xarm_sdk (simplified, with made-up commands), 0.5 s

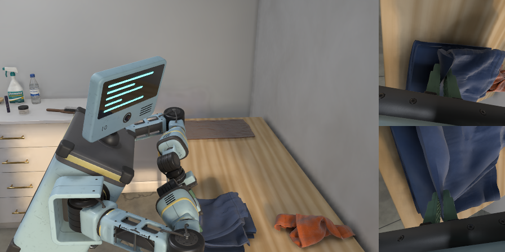R 426 -103 903, 48 13 -87, 88 0 48, 8. L 433 80 900, 48 0 -88, 88 0 48, 8. Base. Camera 264 -1207 1772, 11 92 -38, 99 -11 1
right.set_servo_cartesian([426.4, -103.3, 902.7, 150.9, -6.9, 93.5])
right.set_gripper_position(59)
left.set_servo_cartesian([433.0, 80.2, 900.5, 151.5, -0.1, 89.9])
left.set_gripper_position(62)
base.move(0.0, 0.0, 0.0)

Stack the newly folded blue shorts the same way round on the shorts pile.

right.set_servo_cartesian([421.2, -103.6, 898.1, 152.0, -6.9, 93.4])
right.set_gripper_position(32)
left.set_servo_cartesian([426.4, 80.6, 896.4, 153.1, 0.0, 89.9])
left.set_gripper_position(35)
base.move(0.0, 0.1, 0.0)
